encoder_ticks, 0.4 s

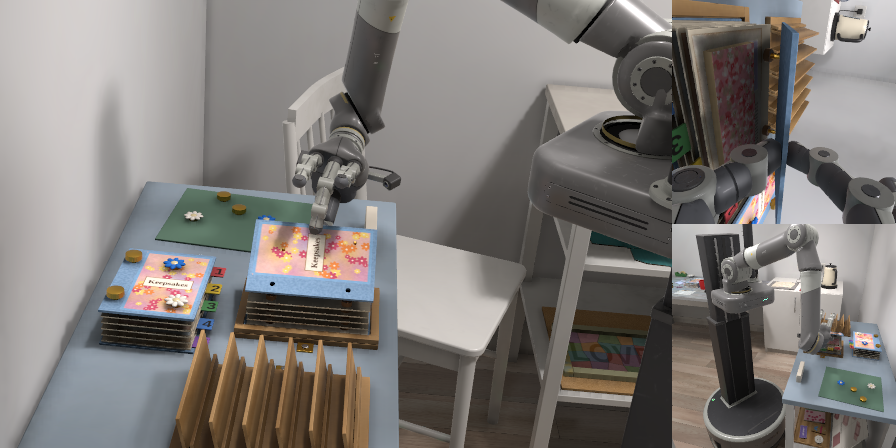R joints -18 61 -18 107 40 109 150, 440 258 123, -39 86 -33, -20 26 94, 0, tips 0 -12 175, 30 107 171, 0 8 177, -30 95 176. Torso joints 830. Base. Camera -428 1441 866, 51 -73 -45, -79 -60 7
1847,2739,1847,3261,2499,3284,3755,0,0,-12,175,30,107,171,0,8,177,-30,95,176,830,0,0,2048

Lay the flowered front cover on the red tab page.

1783,2712,1796,3298,2570,3199,3776,0,0,13,161,30,108,170,0,-32,151,-30,95,175,830,0,0,2048
